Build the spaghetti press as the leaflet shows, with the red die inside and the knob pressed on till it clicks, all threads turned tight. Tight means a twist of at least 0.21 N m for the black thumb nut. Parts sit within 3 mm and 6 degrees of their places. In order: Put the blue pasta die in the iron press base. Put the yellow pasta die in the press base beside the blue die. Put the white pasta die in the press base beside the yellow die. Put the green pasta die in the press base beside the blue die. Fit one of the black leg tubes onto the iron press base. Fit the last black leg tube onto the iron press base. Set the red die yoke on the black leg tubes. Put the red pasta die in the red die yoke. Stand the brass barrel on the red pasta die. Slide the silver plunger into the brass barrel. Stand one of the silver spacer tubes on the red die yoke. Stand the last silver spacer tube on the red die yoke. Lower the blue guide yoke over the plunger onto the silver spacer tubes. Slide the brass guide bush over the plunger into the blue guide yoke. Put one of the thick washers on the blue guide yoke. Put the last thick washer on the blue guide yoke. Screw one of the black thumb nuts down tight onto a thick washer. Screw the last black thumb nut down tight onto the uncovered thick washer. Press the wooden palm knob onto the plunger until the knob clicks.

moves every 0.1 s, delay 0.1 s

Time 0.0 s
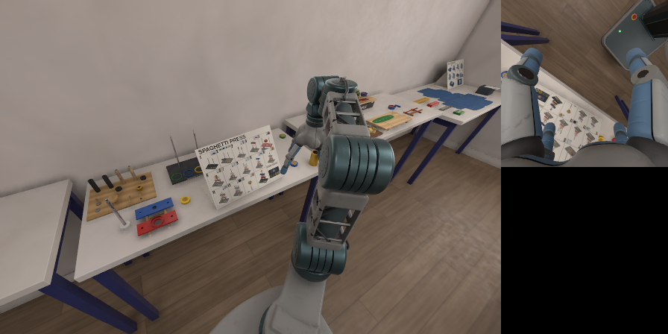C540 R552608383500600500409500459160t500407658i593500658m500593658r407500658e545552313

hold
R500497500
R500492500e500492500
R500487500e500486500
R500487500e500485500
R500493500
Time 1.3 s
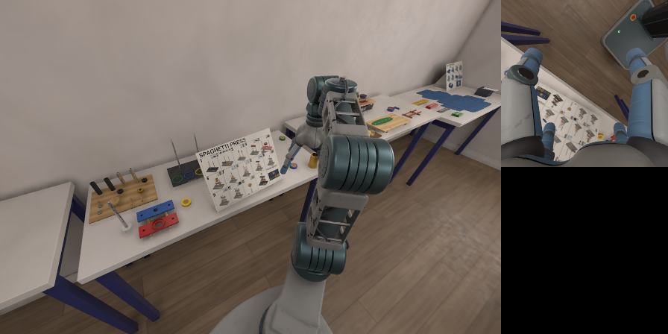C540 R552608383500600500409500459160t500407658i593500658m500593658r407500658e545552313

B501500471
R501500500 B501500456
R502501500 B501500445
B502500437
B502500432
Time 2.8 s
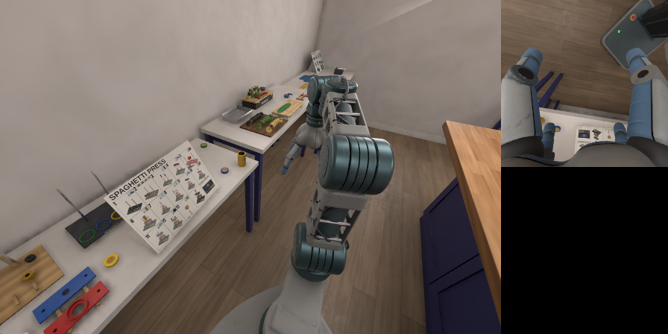C540 R552608384500600500409500459160t500407658i593500658m500593658r407500658e544552314

R500501503 B538499460
B548498450
B555497444
B559497439
B560497441
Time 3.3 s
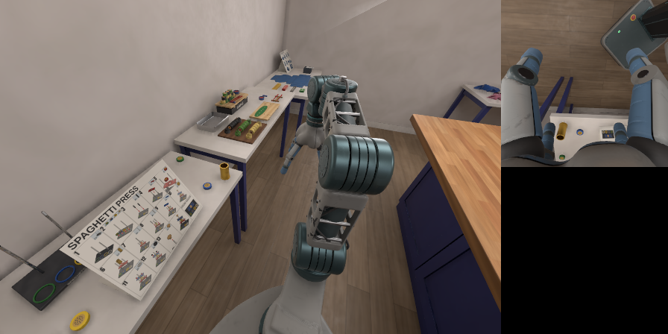C540 R552608383500600500409500459160t500407658i593500658m500593658r407500658e545552313

R501500500 B557497444
B550497450
B541498460
B530499472
R499499499 B516499485
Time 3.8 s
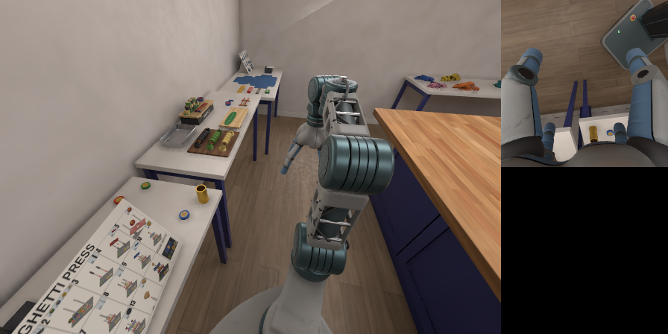C540 R552608383500600500409500459160t500407658i593500658m500593658r407500658e545552312

B506499498
B504500509
B508500519
B513500529
R498500501 B518500539
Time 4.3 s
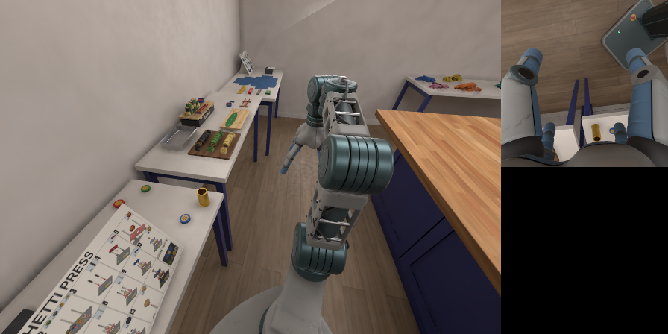C540 R552608383500600500409500459160t500407658i593500658m500593658r407500658e545552313

B523501548
B527501557
R498500501 B530501563
B533502569
B535502575
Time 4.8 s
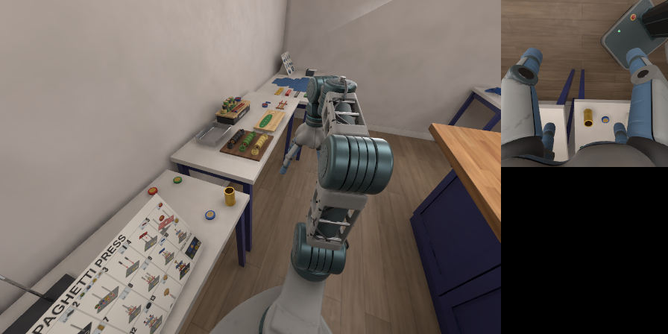C540 R551608383500600500409500459160t500407658i593500658m500593658r407500658e544552313

B536503578
B538503580
B539503580
B538503578
B537503577
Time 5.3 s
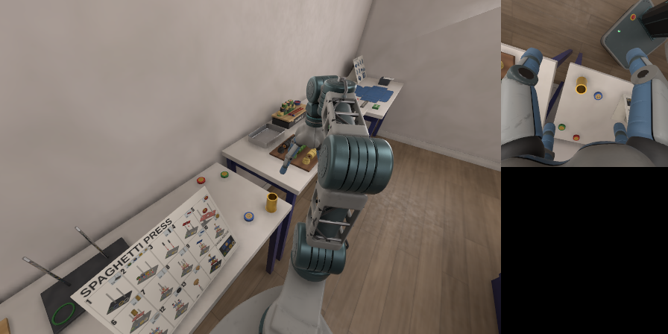C540 R551608383500600500409500459160t500407658i593500658m500593658r407500658e545552312

B535503573
B533503568
B531503562
B528502554
B524502546
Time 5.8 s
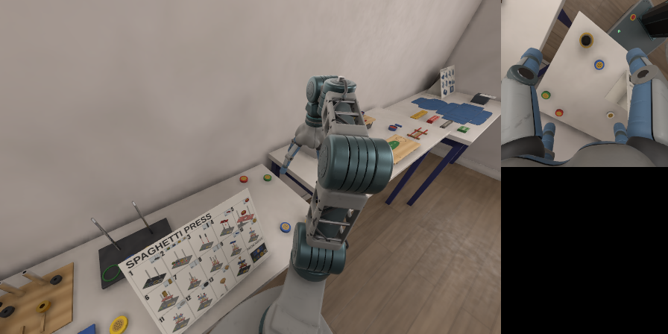C540 R551608383500600500409500459160t500407658i593500658m500593658r407500658e545552313

R501500499 B519501538
R501500499 B515501530
B510501520
B505501511
R502500499
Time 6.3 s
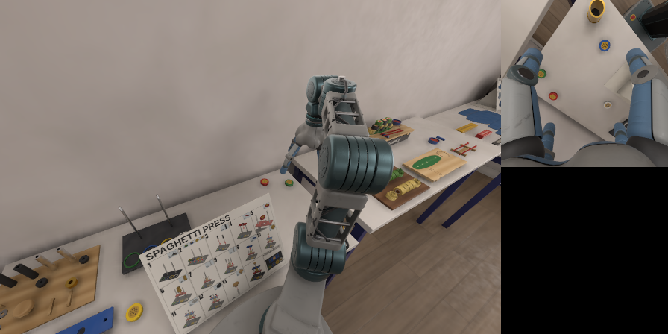C540 R552608383500600500409500459160t500407658i593500658m500593658r407500658e545552313

hold
hold
hold
hold
hold
R501503501500501500500t500512500i488500500m500488500r512500500e515500498 B500500500
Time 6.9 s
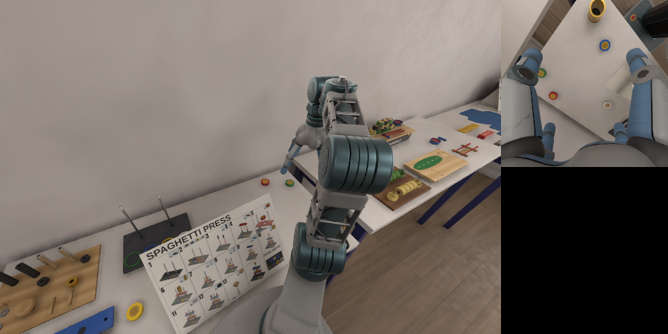C540 R552608383500600500409500459160t500407658i593500658m500593658r407500658e545552313

R500506499500502500500e527501494
R501508495500502500500t500511499i489500499m500489499r511500499e524501492
R499509494500502500500t500510499i490500499m500490499r510500499e512500493
R497508496500502500500t500512500i489500500m500489500r511500500e504500494
R498508497500502500500t500512500i488500500m500488500r512500500e502500495
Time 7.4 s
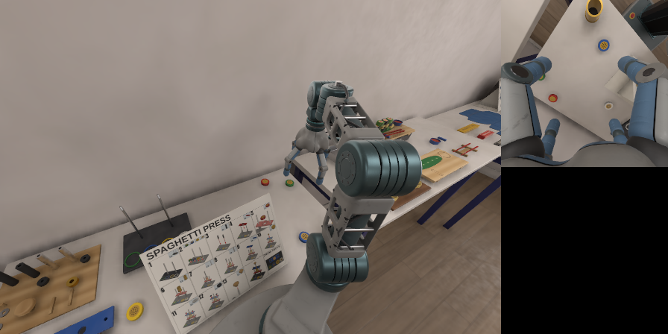C540 R552612382500600500407500463130t500426657i575500657m500575657r425500657e554552310

R500508497500503500500t500513500i488500500m500488500r512500500
R500520493500506500500t500512500i488500500m500488500r512500500
R499538488500510500500t500512500i488500500m500488500r512500500
R498550484500513500500t500512500i488500500m500488500r512500500
R498553483500514500500t500512500i488500500m500488500r512500500
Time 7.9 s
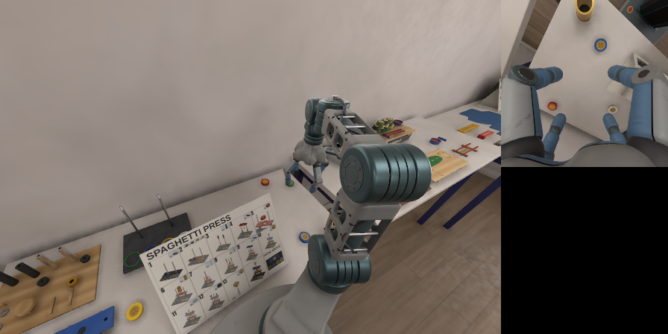C540 R551627377500600500403500476092t500446657i557500658m500557658r443500658e554552306

R498554483500515500500t500512500i488500500m500488500r512500500
R498554483501515500500t500507500i488500500m500488500r512500500
R498554483501515500500t500505500i494500500m500494500r510500500
R498554483500514500500t500504500i494500500m500494500r506500500
R500554483500514500500t500504499i493500498m500493498r506500498
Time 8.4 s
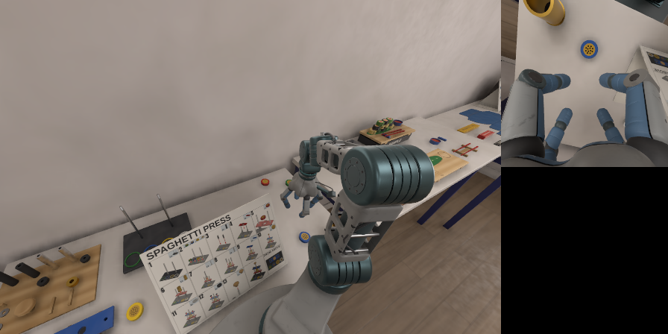C540 R550656368500600500400500503066t500459657i544500658m500544658r458500658e554552308

R502553483500515500500t500501500i498500500m500498500r502500500e504504522
R509546482501514500500i499500500m500499500e510506519
R518537480501513500500e514507512
R522524483501511500500e515506504
R522514487500508500500e514505499
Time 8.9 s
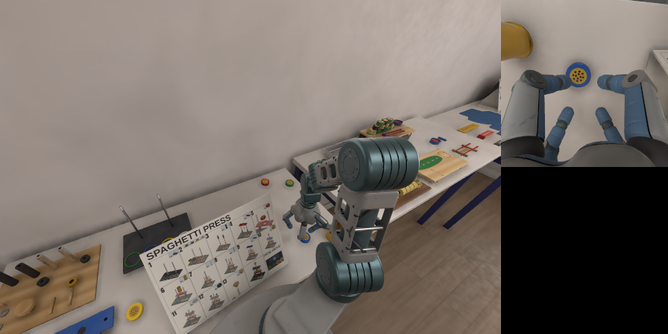C540 R556678359500600500404500528062t500460657i541500657m500541657r460500658e559555316

R515506494500505500500
R506502498
R501500500
hold
hold
R499506499
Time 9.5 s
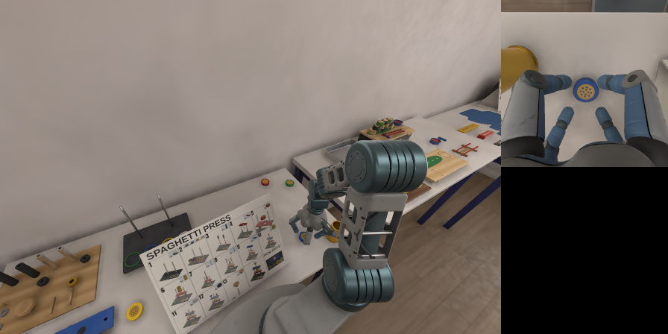C540 R560680357500600500405500532062t500460657i540500657m500540657r460500658e561555316

R498513499t500505500i495500500m500495500r505500500e502506508
R498514499e502508509
R500511499t500505500i495500500m500495500r505500500e501506508
R500506500t500505500i495500500m500495500r505500500e501503504
Rt500505500i495500500m500495500r505500500
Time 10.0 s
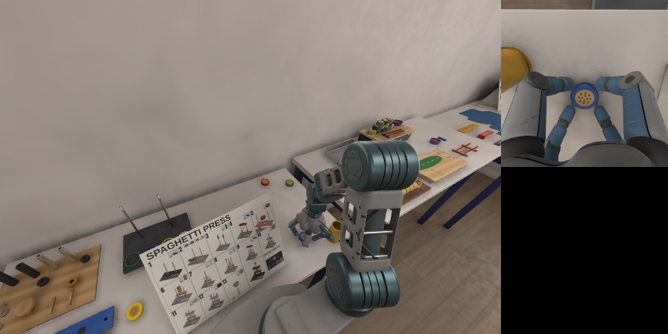C540 R560686356500600500405501532051t500465657i535500657m500535657r465500658e562558320

R500500500t500505500i495500500m500495500r505500500
Rt500505500i495500500m500495500r505500500
Rt500502499i497500499m500496499r504500498
Rt500507497i489500496m500489496r512500495
Rt500512495i482500492m500481492r519500492
R500494500t500513494i480500491m500480491r521500491
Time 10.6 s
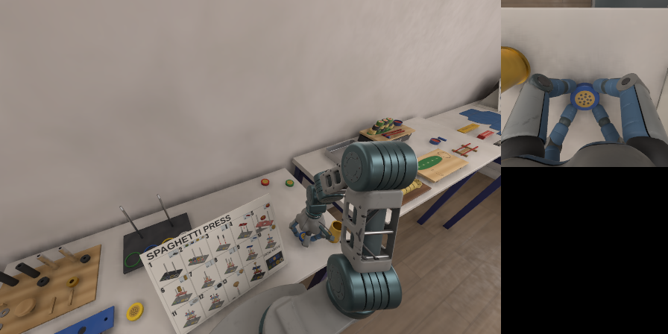C540 R560686357500600500405500532042t500470657i531500657m500531657r469500657e562559320

R499483500i481500492
R498471498t500512495e503491470
R495461497
R492454494
R486450492
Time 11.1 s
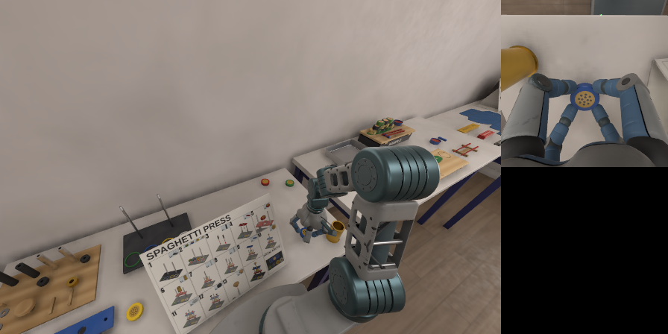C540 R558672356501600500405500532041t500471657i530500657m500531657r470500657e562553304

R481449489
R478450486
R475453484
R472455482
R469458481
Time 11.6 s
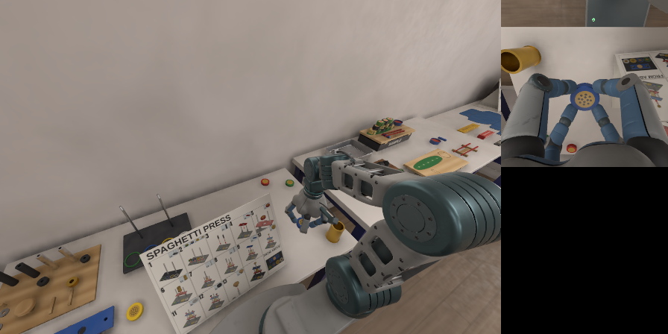C540 R548646349501600501405500532041t500471657i530500657m500531657r470500657e565552283

R466459480
R463462481
R461464483
R458466486
R454469490e498496524
